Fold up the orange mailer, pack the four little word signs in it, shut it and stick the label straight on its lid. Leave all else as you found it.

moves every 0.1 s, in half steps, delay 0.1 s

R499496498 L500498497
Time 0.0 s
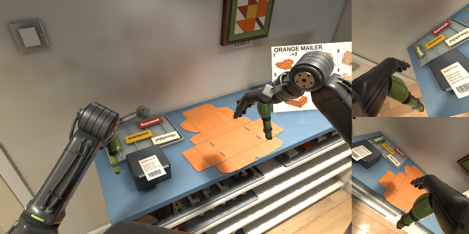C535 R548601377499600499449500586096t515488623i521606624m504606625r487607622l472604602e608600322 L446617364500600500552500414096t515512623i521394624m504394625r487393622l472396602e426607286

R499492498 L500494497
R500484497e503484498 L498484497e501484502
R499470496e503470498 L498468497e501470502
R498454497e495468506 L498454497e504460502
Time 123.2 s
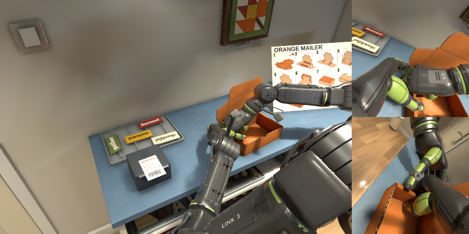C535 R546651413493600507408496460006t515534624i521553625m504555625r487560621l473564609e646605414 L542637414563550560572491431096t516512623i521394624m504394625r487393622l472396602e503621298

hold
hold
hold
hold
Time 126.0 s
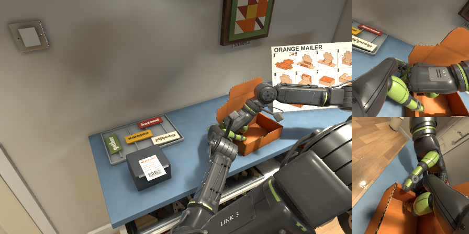C535 R546651413493600507408496460006t515534624i521553625m504555625r487559621l473564609e646605414 L542640415566550556568492428096t515512623i521394624m504394625r487393622l472396602e501619298

L503514498
L503516498
L502518499
L504518499t494499500
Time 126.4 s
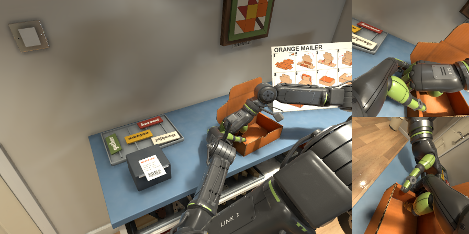C535 R546651413493600507408496460006t515534624i521553625m504555625r487559621l473564609e646605414 L542642415567549556568491427096t522514622i521394624m504394625r487393622l472396602e502620298

L504514499500500503500t490498500
Lt487497500
Lt486496500
Lt485496500
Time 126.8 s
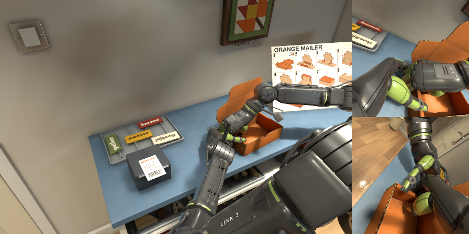C535 R546651413493600507408496460006t515533624i521553625m504555625r487559621l473564609e646605414 L542643415567549556568490427096t523514622i521394624m504394625r487393622l472396602e501620298

L504510499t485496500
Lt485496500
Lt485495500
Lt484494500
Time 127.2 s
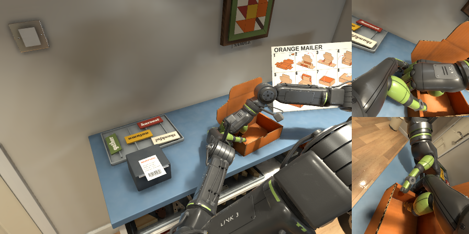C535 R546651413493600507408496460006t515533624i521553625m504555625r487559621l473564609e646605414 L542643415567549556568490427096t522513622i521394624m504394625r487393622l472396602e501620298

Lt483494500
Lt483494500
Lt482494499
hold
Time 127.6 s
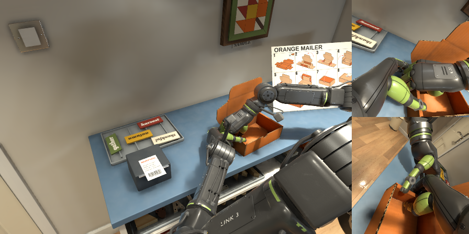C535 R546651413493600507408496460006t515533624i521553625m504555625r487559621l473564609e646605414 L542643415568548556568489427096t521512623i521394624m504394625r487393622l472396602e501620298

Lt483494500
Rt501505499i500498500m500497499r500499500 Lt486494500
Rt500501500i500499500m500499500r500499500 Lt483493500
Rt500498500i500502500m500502500r500502500l500502500 Lt484493500
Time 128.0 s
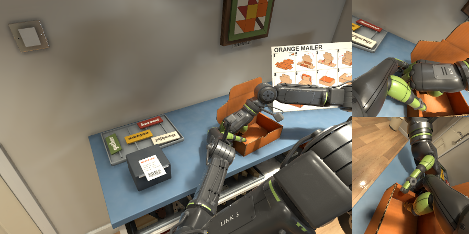C535 R546651413493600507408496460007t515533625i521553626m504555625r487559621l473564609e646605414 L542643415567548556568489427096t521513623i521394624m504394625r487393622l472396602e501620298

Rt500498500i500503500m500503500r500503500l500501500 Lt485494500
Rr500502500l500498500 Lt487494500
Rl500496500 Lt488494500
Rt500502500i500504500m500502500l500498500 Lt489494500
